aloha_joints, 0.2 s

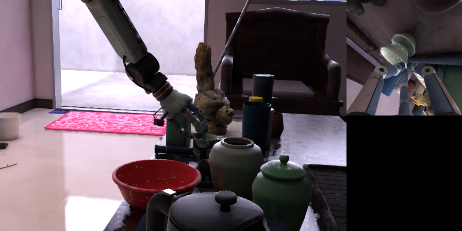R joints -70 81 62 61 -21 -165, 222 713 87, 40 55 -74, -91 35 -23, 9, tips 0 -6 145, 6 7 146, -20 12 147. Torso joints 163. Camera 1112 -51 408, -78 58 -22, 59 81 3
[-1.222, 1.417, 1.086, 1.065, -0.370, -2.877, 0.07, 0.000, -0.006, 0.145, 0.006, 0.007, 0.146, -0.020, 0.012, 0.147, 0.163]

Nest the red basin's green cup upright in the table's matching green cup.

[-1.221, 1.456, 1.046, 1.070, -0.377, -2.889, 0.00, 0.000, 0.001, 0.142, -0.002, -0.001, 0.141, -0.020, 0.011, 0.147, 0.163]
